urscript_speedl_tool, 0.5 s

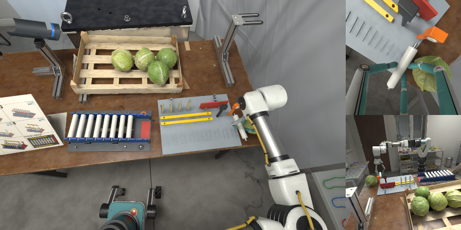R 365 766 291, 7 100 2, 97 -7 24, 26, tips 0 -23 199, 14 11 198, -14 11 198. Base. Camera 868, 3 91 41, 100 -3 0

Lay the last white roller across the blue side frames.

speedl(in_tool([0.010, -0.021, -0.147, -0.04, 0.05, -0.57]), a=5)
rq_move(238)
set_thumb([0.000, 0.000, 0.000])
set_index([0.000, 0.000, 0.000])
set_middle([0.000, 0.000, 0.000])
set_base([0.000, 0.000, 0.000])
